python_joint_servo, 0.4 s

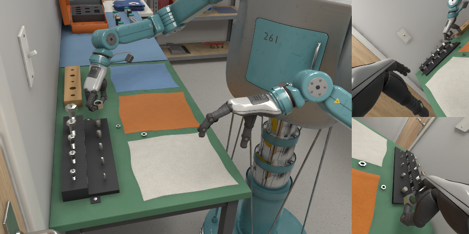R joints -6 52 10 95 69 -57 -28, 413 -462 869, 0 0 -100, 93 36 0, 15, tips 17 26 107, 17 67 108, 6 45 62. L joints 23 27 -47 131 12 -61 24, 407 10 983, 32 -27 -91, -69 59 -42, 96, tips 15 12 123, 21 -106 124, 4 -106 125. Torso joints 364. Base. Camera 971 323 1430, -66 -54 -53, -65 76 4
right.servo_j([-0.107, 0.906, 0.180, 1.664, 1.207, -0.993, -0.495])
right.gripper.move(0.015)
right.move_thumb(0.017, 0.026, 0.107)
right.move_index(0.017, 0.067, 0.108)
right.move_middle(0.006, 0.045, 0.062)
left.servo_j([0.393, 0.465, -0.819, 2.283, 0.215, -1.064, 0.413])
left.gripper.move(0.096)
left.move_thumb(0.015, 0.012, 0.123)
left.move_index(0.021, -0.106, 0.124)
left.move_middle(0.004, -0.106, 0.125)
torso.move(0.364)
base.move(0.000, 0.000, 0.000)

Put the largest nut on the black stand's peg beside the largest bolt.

right.servo_j([0.043, 0.879, 0.046, 1.617, 1.177, -1.015, -0.512])
right.gripper.move(0.000)
right.move_thumb(0.017, 0.029, 0.105)
right.move_index(0.018, 0.062, 0.106)
